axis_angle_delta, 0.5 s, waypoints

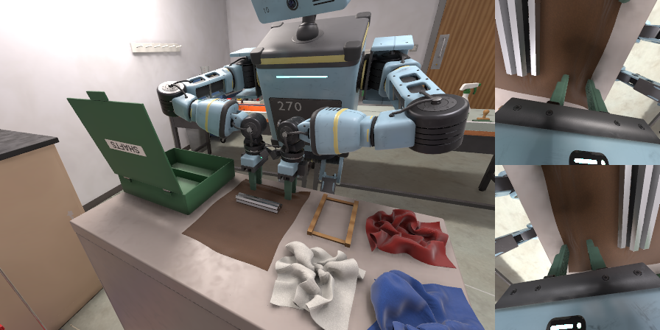R 339 -88 13, 0 0 -100, 100 0 0, 34. L 345 39 13, 0 0 -100, -100 1 0, 34. Base. Camera 946 226 420, -78 -44 -44, -47 88 -5

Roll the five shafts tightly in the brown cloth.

right position: 0.6 0.0 -0.2; rotation: 0.65 0.59 -0.49 0.1; gripper: 2.2
left position: 0.5 0.1 -0.2; rotation: 0.12 0.54 0.83 0.1; gripper: 2.3
base: 0.0 0.0 0.0
